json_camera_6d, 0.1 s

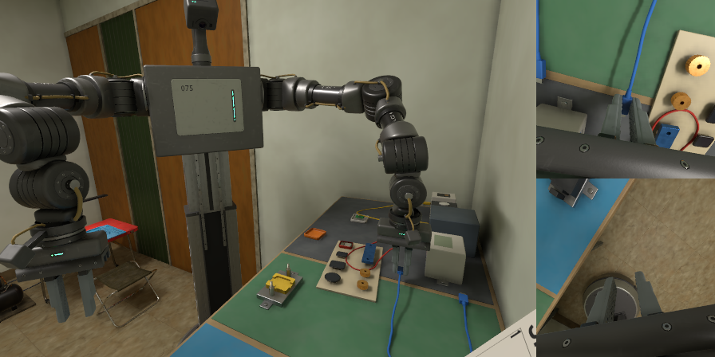R -314 215 439, 7 98 16, -95 11 -29, 27. L 328 222 664, 8 95 29, -88 -7 48, 12. Base. Camera 1284, -4 -97 -23
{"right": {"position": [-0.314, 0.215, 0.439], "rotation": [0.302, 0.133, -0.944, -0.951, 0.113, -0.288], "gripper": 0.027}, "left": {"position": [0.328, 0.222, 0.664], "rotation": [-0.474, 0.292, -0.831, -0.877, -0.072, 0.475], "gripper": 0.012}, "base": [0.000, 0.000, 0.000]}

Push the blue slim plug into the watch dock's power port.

{"right": {"position": [-0.314, 0.214, 0.440], "rotation": [0.302, 0.132, -0.944, -0.951, 0.113, -0.288], "gripper": 0.027}, "left": {"position": [0.330, 0.163, 0.663], "rotation": [-0.189, 0.311, -0.931, -0.980, -0.005, 0.197], "gripper": 0.000}, "base": [0.000, 0.000, 0.000]}
